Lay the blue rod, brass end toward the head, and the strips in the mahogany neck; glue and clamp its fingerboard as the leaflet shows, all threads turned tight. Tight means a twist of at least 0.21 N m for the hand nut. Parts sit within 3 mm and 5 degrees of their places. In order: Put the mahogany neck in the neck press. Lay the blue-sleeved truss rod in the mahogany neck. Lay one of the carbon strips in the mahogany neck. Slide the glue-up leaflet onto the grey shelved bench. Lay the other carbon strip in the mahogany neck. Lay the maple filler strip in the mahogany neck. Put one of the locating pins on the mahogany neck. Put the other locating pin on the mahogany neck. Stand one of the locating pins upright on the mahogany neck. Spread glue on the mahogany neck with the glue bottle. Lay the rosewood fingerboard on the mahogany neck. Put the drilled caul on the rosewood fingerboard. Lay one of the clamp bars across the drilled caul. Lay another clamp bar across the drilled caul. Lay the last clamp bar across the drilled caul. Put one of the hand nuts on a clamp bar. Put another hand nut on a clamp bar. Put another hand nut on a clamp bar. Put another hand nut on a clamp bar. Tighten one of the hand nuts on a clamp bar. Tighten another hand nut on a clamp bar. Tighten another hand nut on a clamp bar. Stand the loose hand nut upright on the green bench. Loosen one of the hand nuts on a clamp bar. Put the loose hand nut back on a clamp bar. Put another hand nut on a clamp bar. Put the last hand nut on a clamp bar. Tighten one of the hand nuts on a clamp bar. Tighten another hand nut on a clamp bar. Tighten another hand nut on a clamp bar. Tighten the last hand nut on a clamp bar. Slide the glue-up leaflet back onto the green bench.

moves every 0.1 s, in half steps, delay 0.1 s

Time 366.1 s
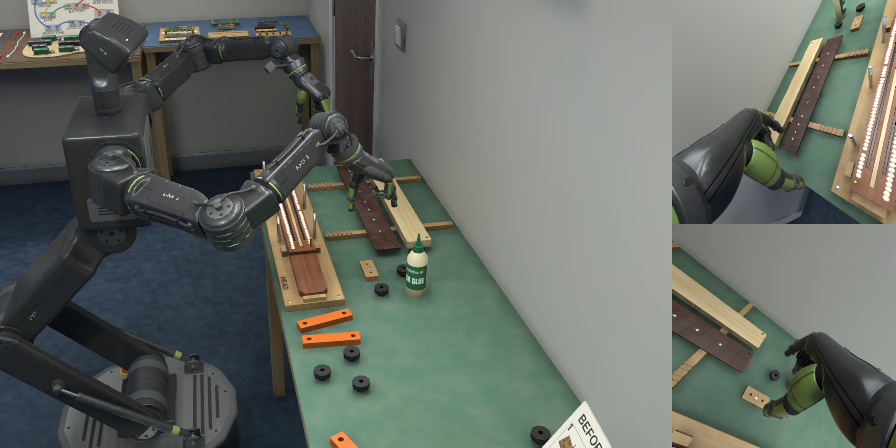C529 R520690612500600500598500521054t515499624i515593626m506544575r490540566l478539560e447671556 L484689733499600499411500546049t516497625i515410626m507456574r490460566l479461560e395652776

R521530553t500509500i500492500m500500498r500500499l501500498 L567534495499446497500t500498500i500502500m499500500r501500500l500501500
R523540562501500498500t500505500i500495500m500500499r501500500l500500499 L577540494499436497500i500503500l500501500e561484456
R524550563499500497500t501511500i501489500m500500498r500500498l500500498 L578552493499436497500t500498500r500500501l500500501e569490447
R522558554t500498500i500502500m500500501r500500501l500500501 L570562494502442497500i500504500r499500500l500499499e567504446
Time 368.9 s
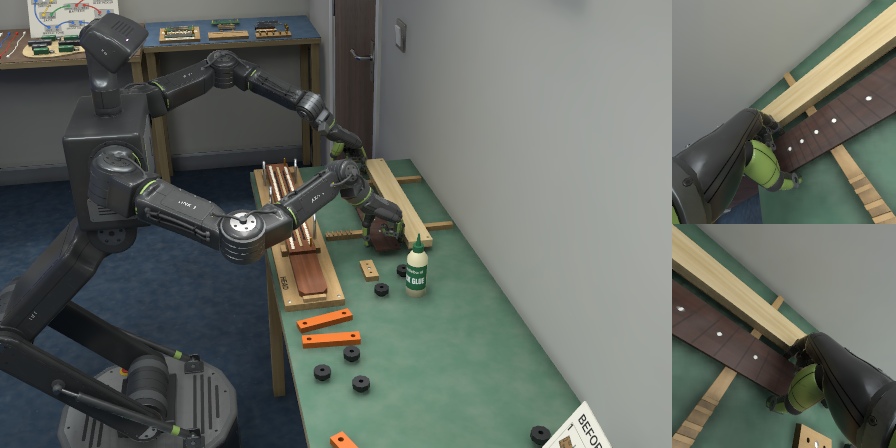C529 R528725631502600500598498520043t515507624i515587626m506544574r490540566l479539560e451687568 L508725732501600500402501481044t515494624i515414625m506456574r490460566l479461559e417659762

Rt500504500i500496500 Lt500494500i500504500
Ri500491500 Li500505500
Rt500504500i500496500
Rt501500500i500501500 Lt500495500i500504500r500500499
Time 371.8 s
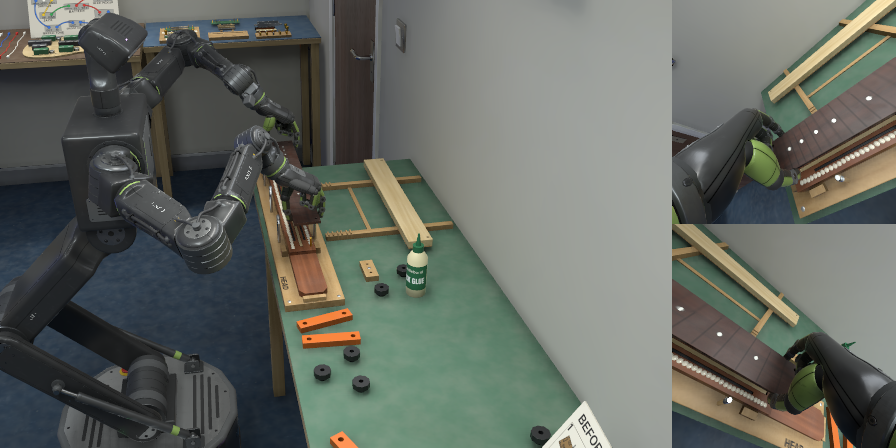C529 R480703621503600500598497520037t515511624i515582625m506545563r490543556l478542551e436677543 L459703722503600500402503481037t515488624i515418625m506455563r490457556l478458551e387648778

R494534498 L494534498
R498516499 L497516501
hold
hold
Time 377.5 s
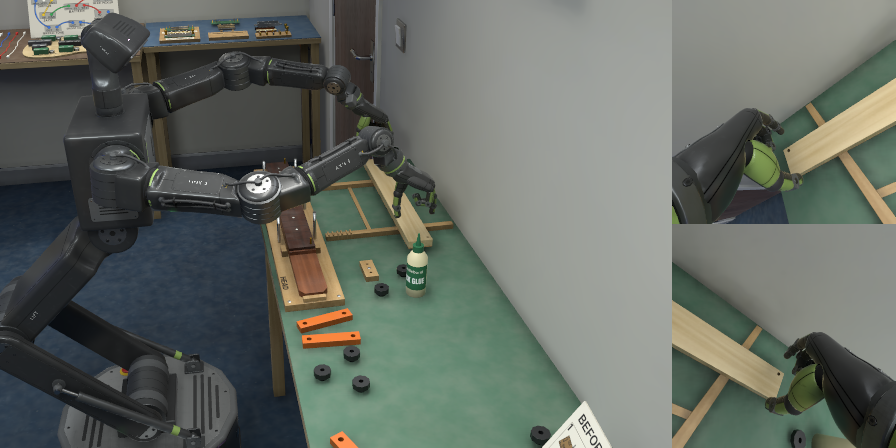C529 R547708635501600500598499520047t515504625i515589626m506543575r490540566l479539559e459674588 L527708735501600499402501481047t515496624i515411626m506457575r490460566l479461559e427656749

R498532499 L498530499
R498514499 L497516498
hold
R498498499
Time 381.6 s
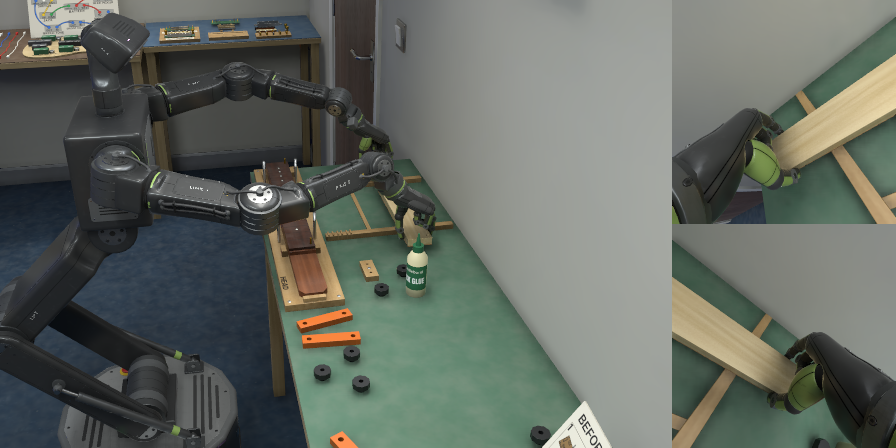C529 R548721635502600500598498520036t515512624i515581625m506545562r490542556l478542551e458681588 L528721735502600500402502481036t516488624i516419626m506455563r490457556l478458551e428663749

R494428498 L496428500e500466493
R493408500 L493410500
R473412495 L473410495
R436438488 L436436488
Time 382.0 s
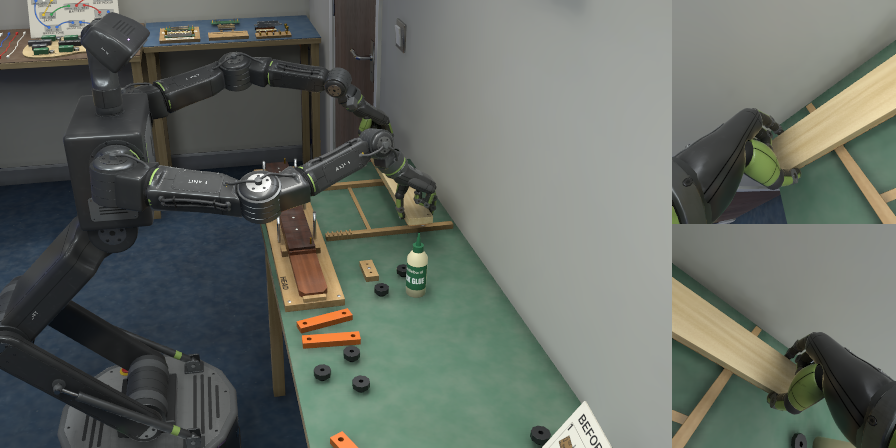C529 R547705635502600500598498520036t515512624i515581625m506545562r490542556l478542551e459674588 L527705735503600500402502481036t516488625i516418626m506455563r490457556l478458551e427656749

R407466482 L409464483e445460557
R395486479 L394484480e437468559
R393496478e469514419 L391494478e437480555
R392500479e466510426 L392500479e440488550
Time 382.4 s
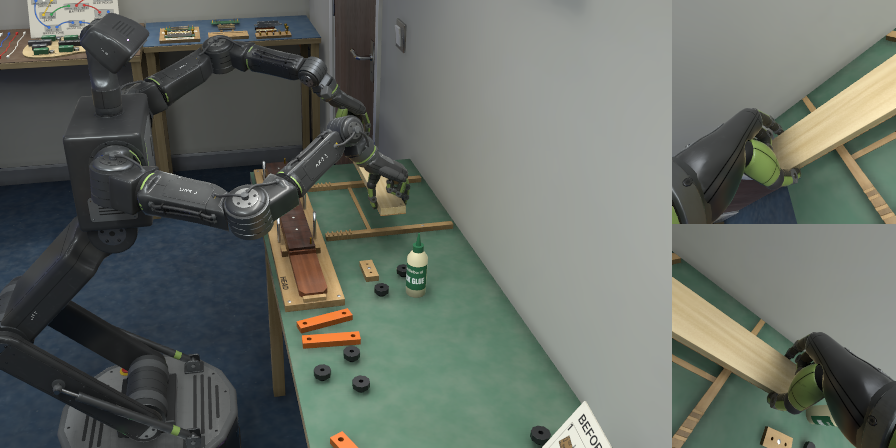C529 R528699631503600500598497520036t515512624i515581625m506545562r490542556l478542551e455675572 L508699731503600500402503481036t516488625i516419626m506455563r490457556l478458551e415647760

R392500479e466508434 L394500480t501479497i501521497e442492544
R392500479e465506440 L391500481e442496539
R391500478 L390500480e444500536
R391498478 L390498480e445500531
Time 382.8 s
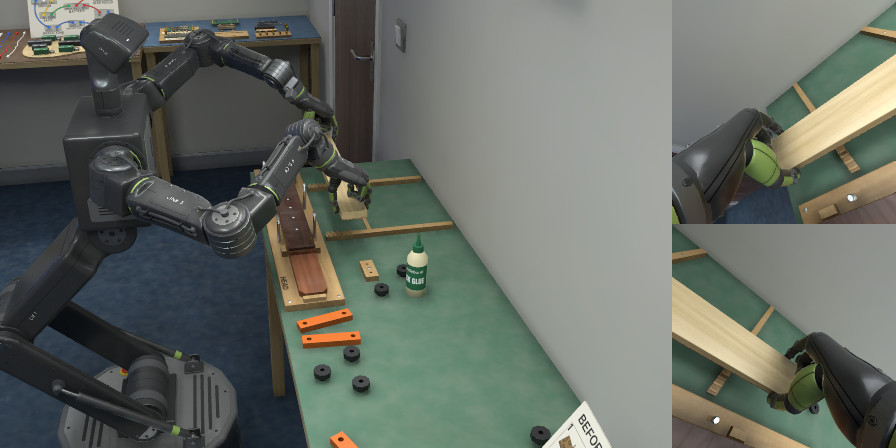C529 R505699626503600500598497520036t515512624i515581625m506545562r490542556l478542551e447676557 L485699727503600500402503481036t516488625i515419626m506455563r490457556l478458551e401645771

R392500479 L392498479
R392500479501498503500 L392500479
R409514483 L411514484
R441540489 L443540490
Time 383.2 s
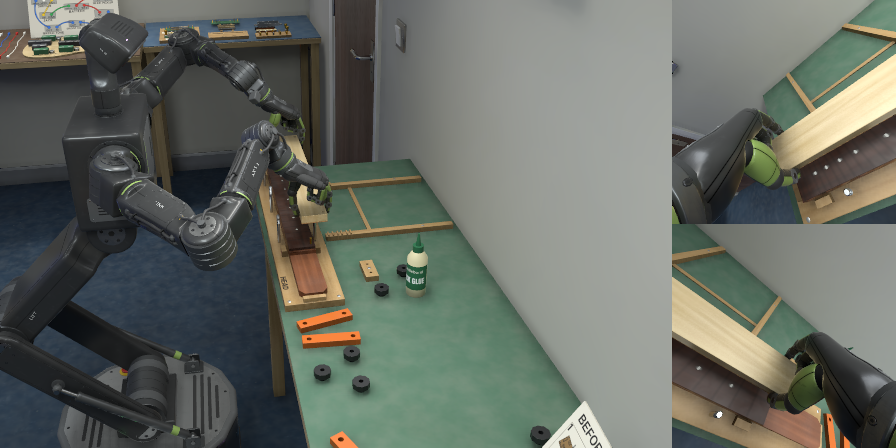C529 R483699621503600500598497521036t515512624i515581625m506545562r490542556l478542551e439676546 L462700722503600500402503481036t516488625i515419626m506455563r490457556l478458551e389647777

R473552495 L473550495501498503500
R492542497 L491542499e503506502
R498522499 L497522501e503502499
L497506501e503504499
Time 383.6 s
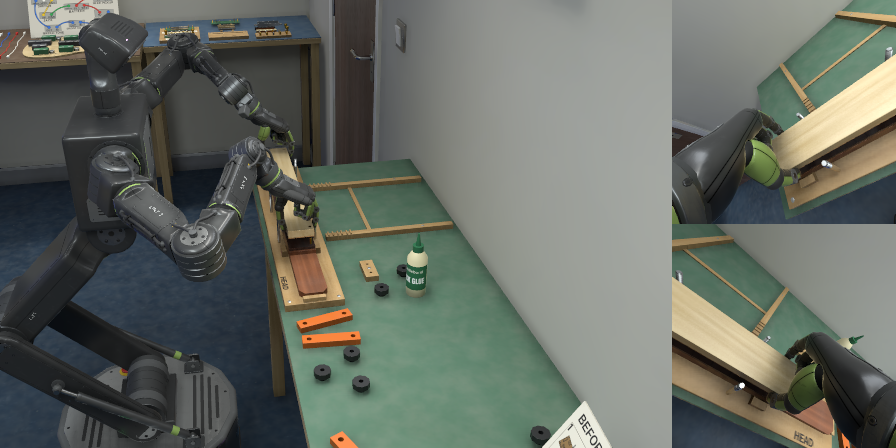C529 R478709620502600500598498521036t516512624i515581625m506545562r490542556l478542551e434680542 L457709722502600501402502480036t515488625i515419626m506455563r490457556l478458551e387650779

R496498500 Le499500502
hold
hold
R498498499
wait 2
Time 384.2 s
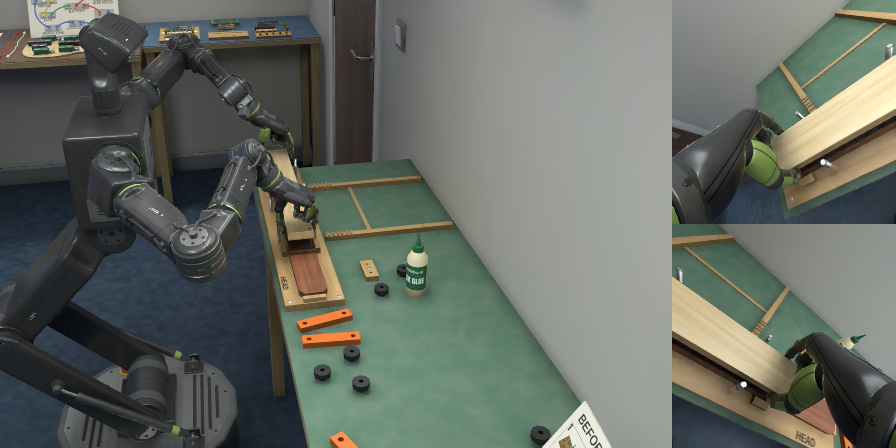C529 R477709620502600500598498521036t516512624i515581625m506545562r490542556l478542551e434680542 L457709722502600501402502480036t515488624i515419626m506455563r490457556l478458551e387650779

hold
R499500497 L498500499
R501504498 L500502500
L500502500
R500500500 L500500500
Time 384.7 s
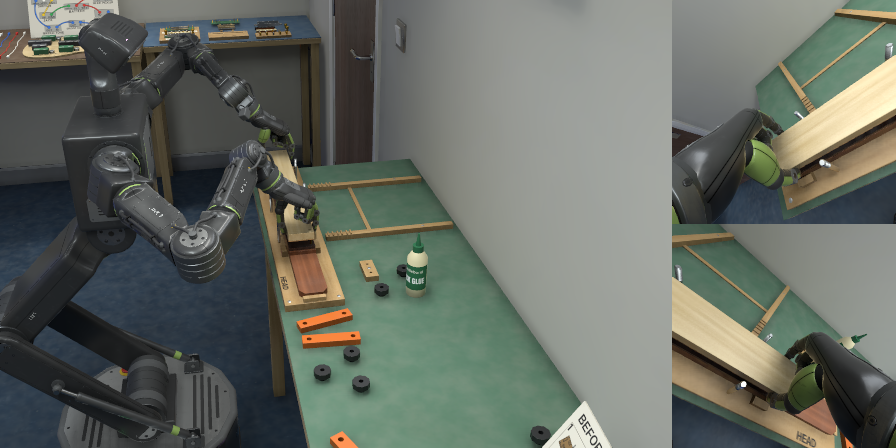C529 R478710620502600500598498521036t516512624i515581625m506545562r490542556l478542551e434681541 L457710721502600500402502480036t515488625i515419626m506455563r490457556l478458551e388650779

R498500499 L497500501
R498502499 L497502501
R498502499 L497502501
R498500499 L497502501
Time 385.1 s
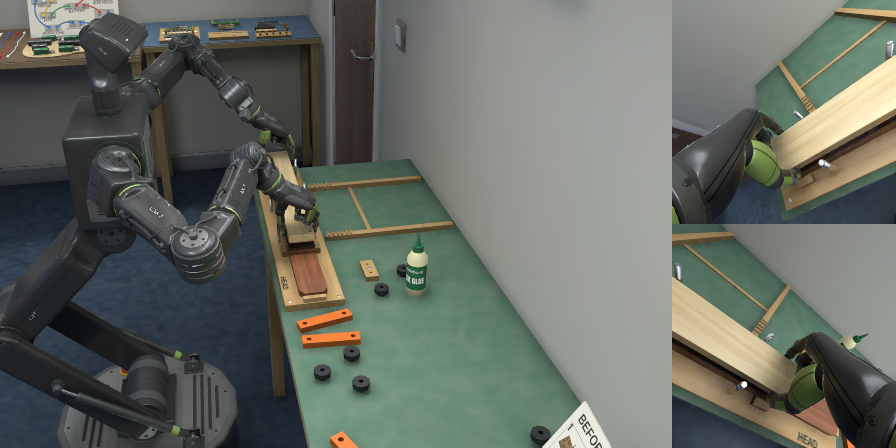C529 R478711620502600500598498521036t516512624i515581625m506545562r490542556l478542551e434681541 L457711721502600501402502480036t515488625i515419626m506455563r490457556l478458551e388651779

hold
hold
R497498498t499519497i502481497r500501500
hold
R498498499
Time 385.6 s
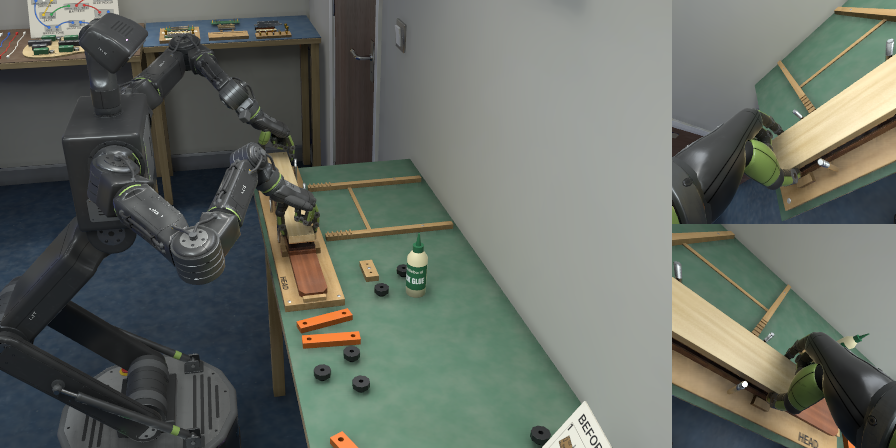C529 R478712620502600500598498521036t516512624i515581625m506545562r490542556l478542551e434681541 L457712721502600500402502480036t515488625i515419626m506455563r490457556l478458551e388651779

R498502499 L500502500
R498508499 L500510500
R498512499 L497512501
R497512501 L497510501
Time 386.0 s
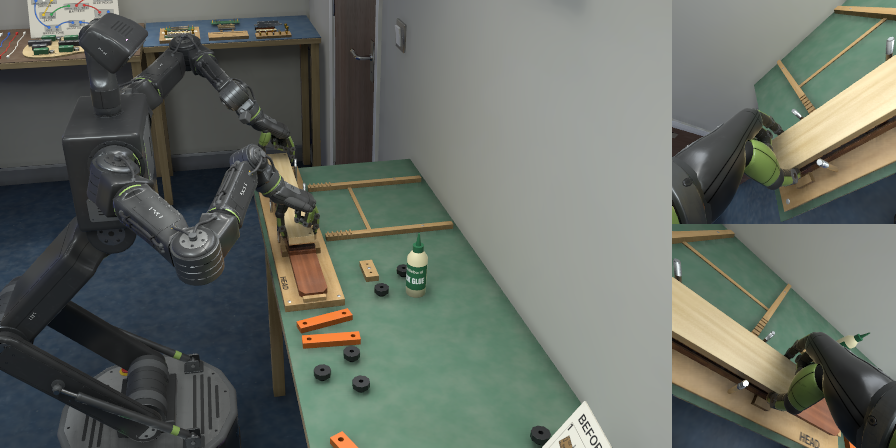C529 R478713620502600500598498520036t516512624i515581625m506545562r490543556l478542551e434682541 L457713721502600501402502480036t515488625i515419626m506455563r490457556l478458551e388652779

R497506501t499520497i501480497 L497504501
hold
Lt501480497i502520497
hold
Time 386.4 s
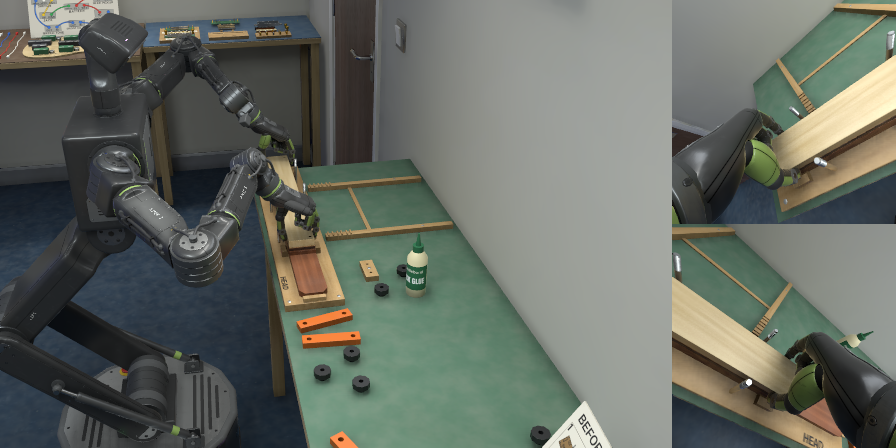C529 R478715620502600500598498521037t515511624i515581625m506545562r490543556l478542551e433683541 L457714721502600501402502480036t515488624i516419626m506455563r490457556l478458551e389652779

R498500499t500515498i502485498 L498500499t500485498i501515498
Rt500505500i501495500 Lt500495500i500505500
Rt500499500i500501500 Lt500501500i500499500
Rt500497500i500503500 L497500501t500503500i500497500
Rt500495500i500505500 Lt500505500i500495500
Rt500492500i500509500m500499505r500499502l500499504 Lt500509500i500491500m500501505r500500503l500500503
R498498499502500501500t500494500i500507500m500498507r500498506l500499503 L498498499t500506500i500494500m500502507r500501504l500501503
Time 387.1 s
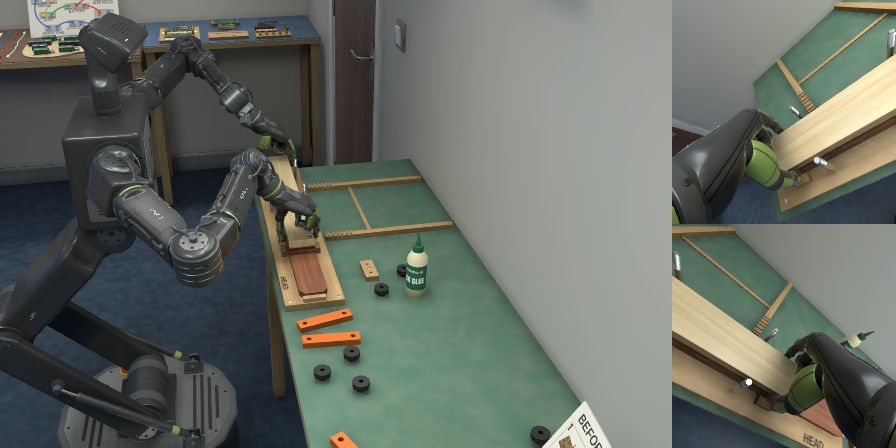C529 R478715620502600500598498521043t515507624i515585625m506545563r490543556l478542551e433683541 L457715722502600501402502480043t515492625i515414626m506455563r490457556l478458551e389652779

Rt500497500i500503500m500498508r500499504l501498506 Li500498500m500502507r500502507l501502506
R497496501500500500500m500500506l500499503 L498496499m500500506r500501504l500501503
R497486501t500501500m500501505r500500502l500500503 L498486499m500499504r500499503l500500503
R497472501l500500502 L498472499m500499503r500500502l500500502
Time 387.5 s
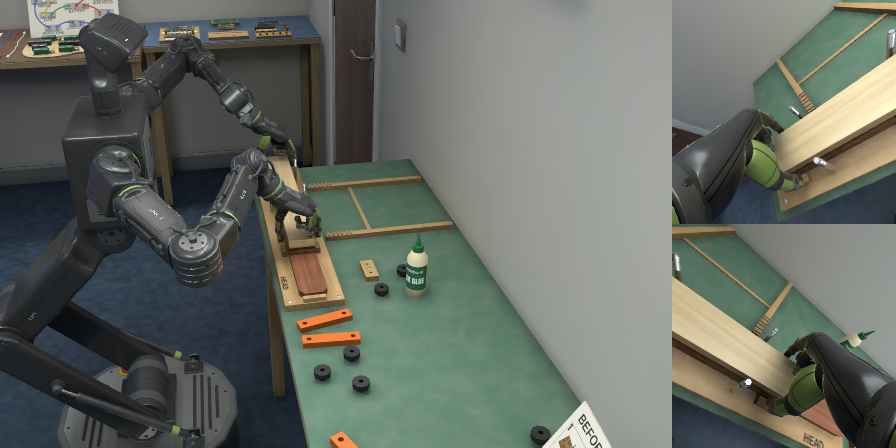C529 R478715620501600501598499521049t515502624i515591626m506543572r490541561l478539556e433683541 L457715721502600501402502480049t515497625i515410626m506457572r490459563l478460557e389652779

R498450499r500500502 L497452501r500500502
R498434499r500500502l501500501e511466505 L496434507500502500500
R498436499r500500502l501500501e512468507 L484432533499510502500r500501501l501500501
R497448501r500500502 L469444563501520503500
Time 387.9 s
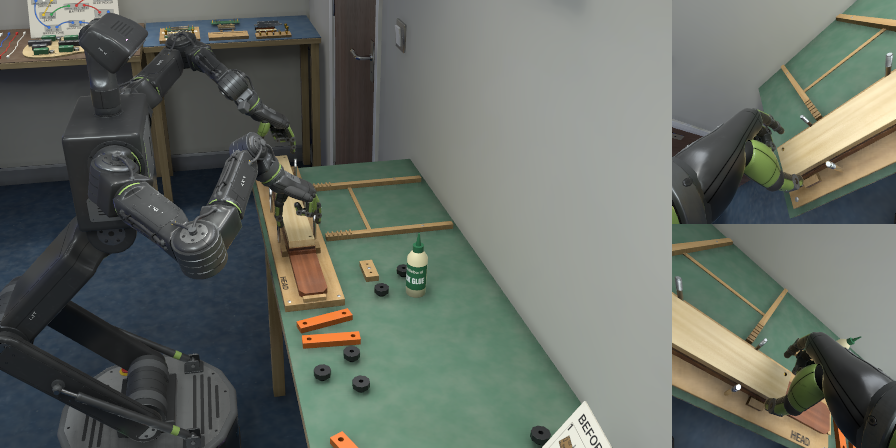C529 R478704620502600501598498521049t515503624i515590626m506544574r490541564l478540558e435678542 L457704723502600501402502482049t515497625i515410626m506456574r490459565l478460558e386650779

R496468502 L458464589502530501500r500501501l501501501
R499484502r500499501l500500501 L451480604500534500500
R500492500r500499501 L451486608499536502500
R498494499 L452486607501536503500
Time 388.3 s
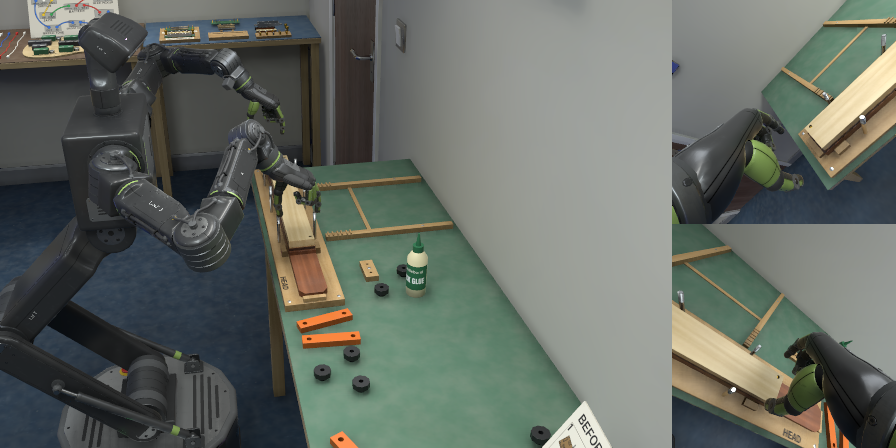C529 R478698620501600500598499521049t515503624i515590626m506544574r490541565l479539559e436675543 L447697742501600500400501504049t515497625i515410626m506456574r490460566l479461560e363660785

R499494497 L453486605502536501500
R499494497 L452486602502534501500
R498494499 L458488589502530501500e469532492
R498496499 L467490571502526501500e486522496
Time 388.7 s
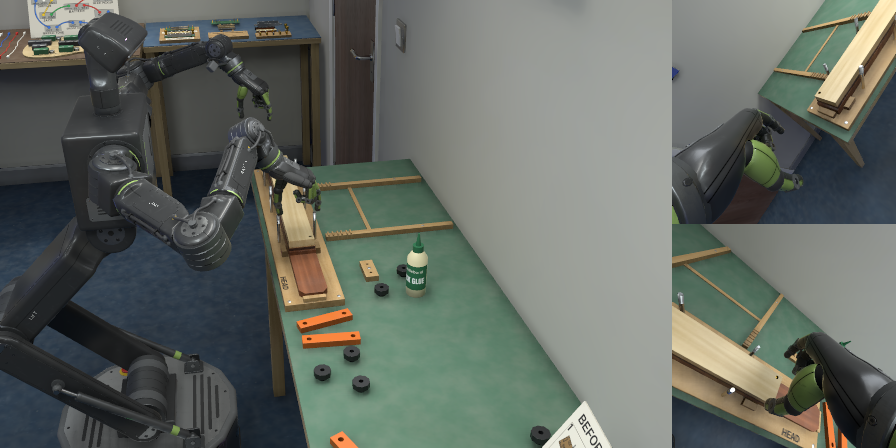C529 R477697620501600500598499521049t515503624i515590626m506544574r490540566l478539560e437675543 L437694765501600499404501529049t515497625i515410626m506456574r490460566l479461560e346673785

L477492547502518501500
R501498498 L487494528502510501500
L493496512502504501500
R499498497
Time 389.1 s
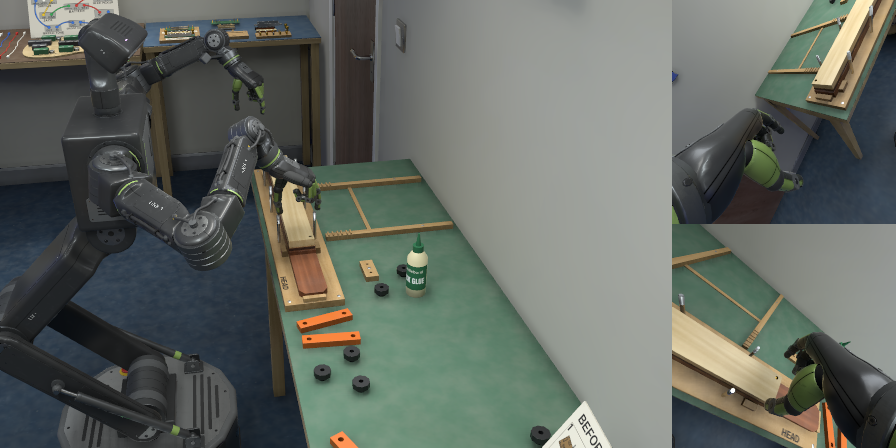C529 R478697620501600500598499521049t515503624i515590626m506544574r490540566l478539560e437675543 L433693774501600499408501540049t515497625i515410626m506456574r490460566l479461560e344676784

hold
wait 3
R499500497 L501498498
R499502497 L502498497
hold
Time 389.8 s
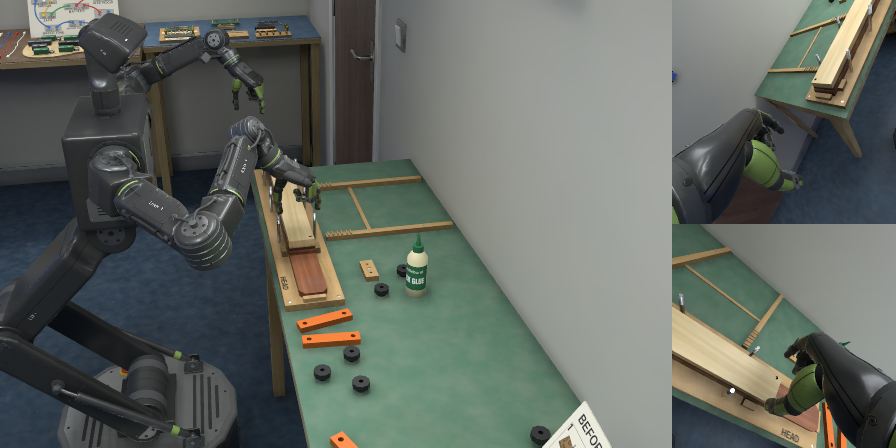C529 R478697620501600500598499521049t515503624i515590626m506544574r490540566l478539560e437675543 L433693774501600500408501540049t515497625i515410626m506456574r490460566l479461560e344676784

R501500498
hold
hold
Ri500501500m500500501
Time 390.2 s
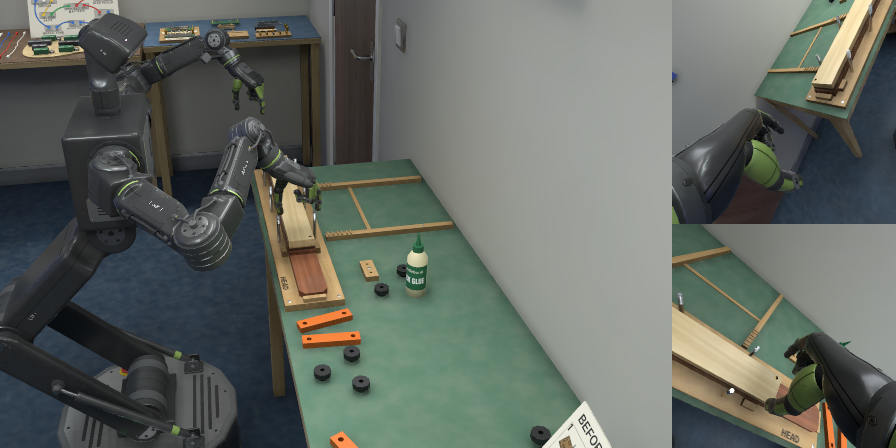C529 R478697620501600500598499521049t515503624i515590626m506544574r490540566l478539560e437675543 L433693774501600500408501540049t515497625i515410626m506456574r490460566l479461560e344676784

Rt500496500i502505500m499500511
Rt500491500i505508500m499510532
Rt500487499i506509500m499538546
Rt500489499i506510499m501559537
Ri504506499m501544517
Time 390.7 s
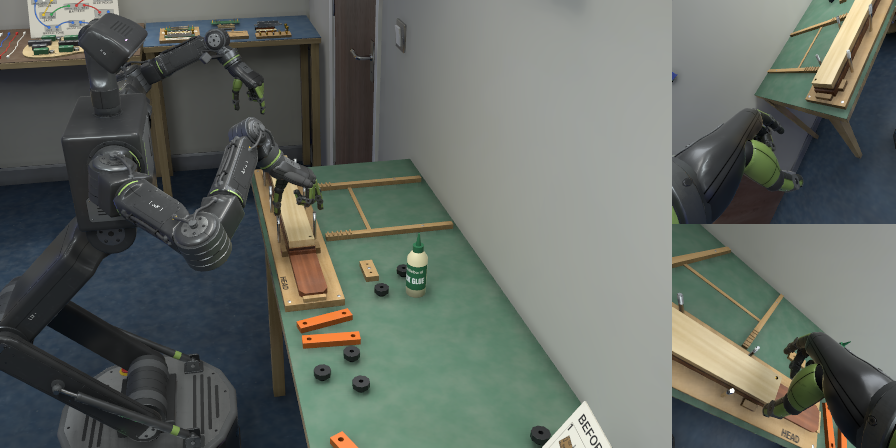C529 R478697620501600500598499521068t515494624i520599626m505555608r490540566l478539560e437675543 L433693774501600500408501540049t515497625i515410626m506456574r490460566l479461560e344676784

Ri502504499m501524501
Rm501511499
Rm500507500
hold
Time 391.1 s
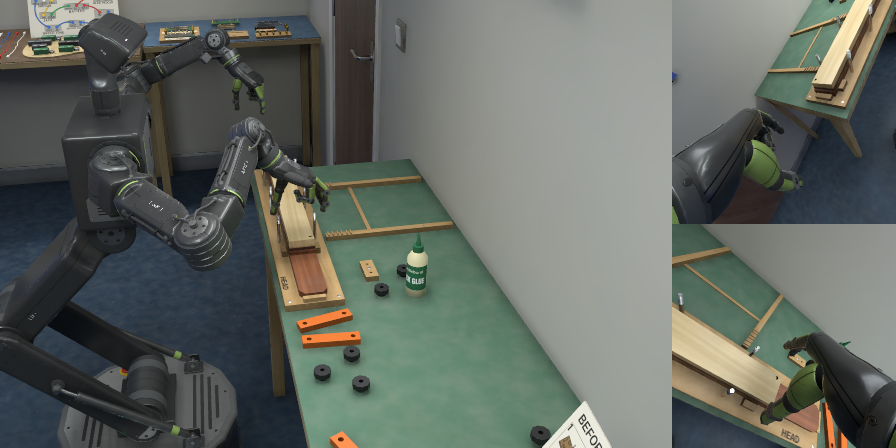C529 R478697620501600500598499521096t515488623i523606624m506603625r490540566l478539560e437675543 L433693774501600500408501540049t515497625i515410626m506456574r490460566l479461560e344676784

R499496497t500508501i500496501m500494500
R498488496t500516501i500488501m500488500
R499478490500504500500t500515501i500487501m500488500
R506480464500518500500t500512500i501489500m500488500
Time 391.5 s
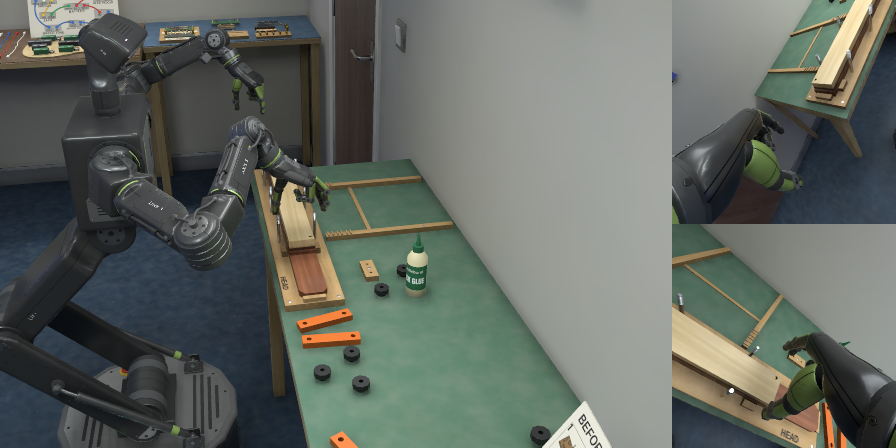C529 R478696620501600500598499521088t515496624i523600626m506600625r490540566l478539560e437675543 L433693774501600500408501540049t515497625i515410626m506456574r490460566l479461560e344676784

R515488431500536500500t500513500i501489500m500488500
R521496402499552502500t500514500i500489500m500488500 L499498497
R526498384501562503500t500506500i500489500m500488500
R527498375500568500500t500503500i500490500m500495500e461492468
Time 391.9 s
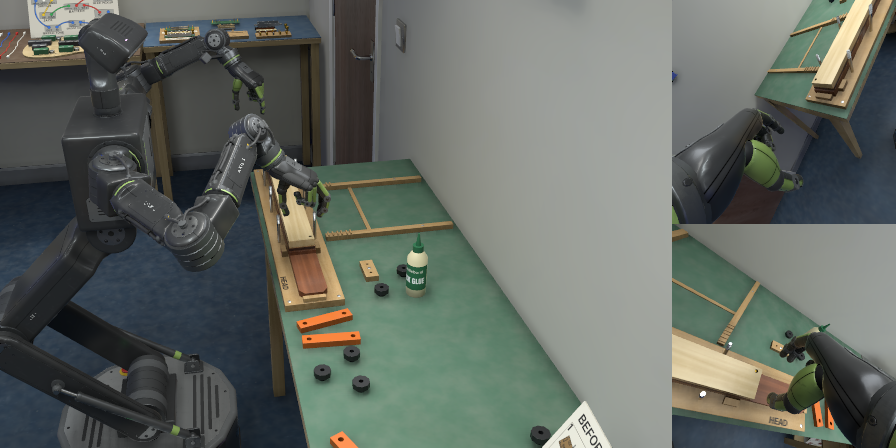C529 R481693607501600500600499496056t515513624i524584626m506584625r490540566l478539560e433673539 L433693774501600500408501540049t515497625i515410626m506456574r490460566l479461560e344676784

R528498373500570500500t500502500i500495500m500495500e465488473
R528498373499574502500i500497500m500496500
R527500375497578501500t500499500m500499500
R525512378498578499500t500505499i500496499m500498499r500500499l501500499
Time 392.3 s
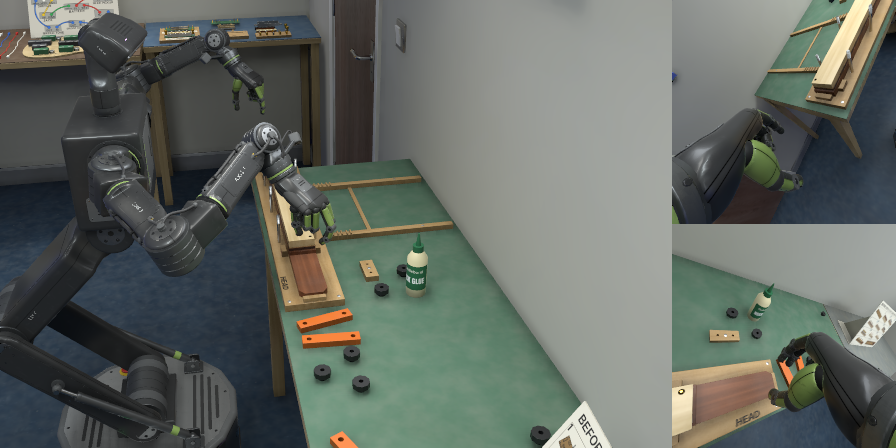C529 R487693580500600501585501447044t515517624i524576626m506576625r490540566l478539560e425672533 L433693774501600500408501540049t515497625i515410626m506456574r490460566l479461560e344676784

R525528386498574499500t500502500i500499500m500499500r500500501l501500500
R518556412497556501500t500504500i500498500m500497500r500500499e493508496
R511580445497534501500t499500500i500501500m500500501r500500501
R504588474498516499500
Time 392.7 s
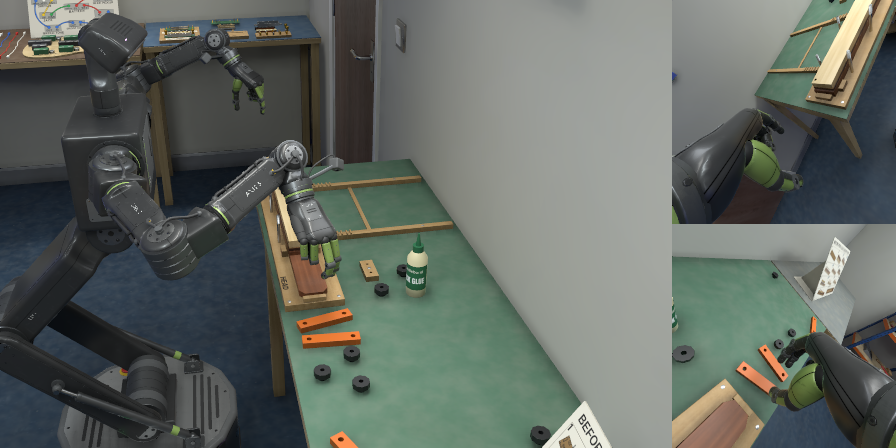C529 R493700557500600500547500412039t516520624i524573625m506574625r490540566l479539560e423673532 L433693774501600500408501540049t515497625i515410626m506456574r490460566l479461560e344676784

R502584494t500499500m500501500
R500562500
R500538500
R498518499
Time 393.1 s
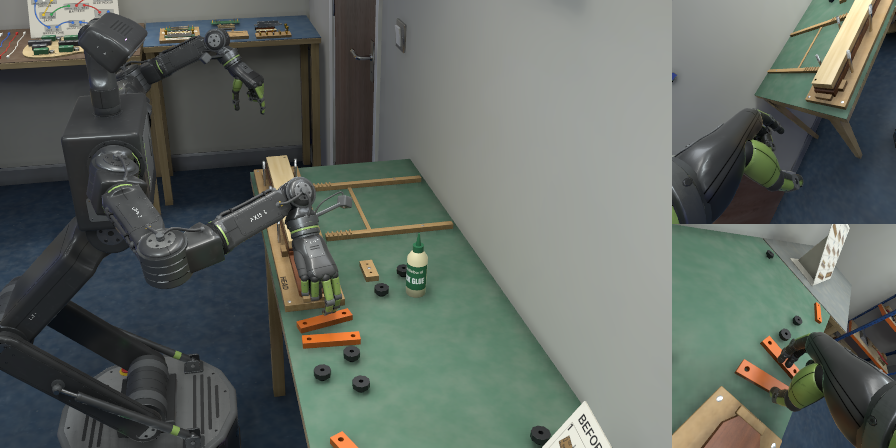C529 R493717554500600499540499409040t515520624i524574625m506574625r490540566l479539560e421677531 L433693774501600500408501540049t515497625i515410626m506456574r490460566l479461560e344676784

hold
hold
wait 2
R500498500
R501498503
